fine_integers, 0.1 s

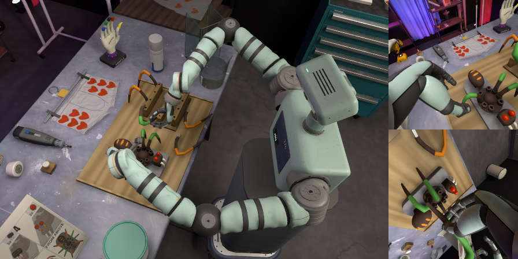R 539 -132 1190, 87 10 -49, -42 67 -61, 6, tips 13 28 104, 20 46 105, 5 47 105. L 618 43 1226, -28 -41 -87, -93 34 14, 30, tips 13 -7 104, 13 -63 105, 5 -37 63. Base. Camera 401 546 2173, -2 -55 -83, -100 -3 5
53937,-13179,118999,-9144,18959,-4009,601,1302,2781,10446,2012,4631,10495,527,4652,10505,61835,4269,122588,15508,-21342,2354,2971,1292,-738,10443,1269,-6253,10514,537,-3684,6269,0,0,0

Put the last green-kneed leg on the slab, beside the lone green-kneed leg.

53914,-13143,119022,-9151,18950,-4019,0,1381,3861,10127,1935,4291,10376,480,4074,10229,61014,555,124937,16611,-18521,2237,1798,1292,-1838,10444,1268,-5853,10514,554,-3612,6238,1,-8,0
